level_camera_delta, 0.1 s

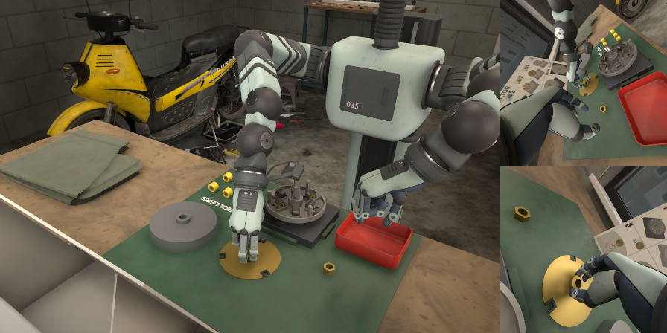R 5 497 562, -2 100 0, -16 -1 -99, 20, tips 11 23 104, 20 55 105, 5 56 105, -9 36 47. L 204 391 521, 0 100 0, 99 0 -16, 17, tips 13 -19 104, 13 -60 106, 6 -36 62, -9 -34 55. Base. Camera 519, 0 49 87, 100 -1 0

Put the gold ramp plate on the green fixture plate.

R500499500500501500501t500500500i500501500m499501500r500500500 L500500500t500500500i500500500m500500500r500500500 B500500500
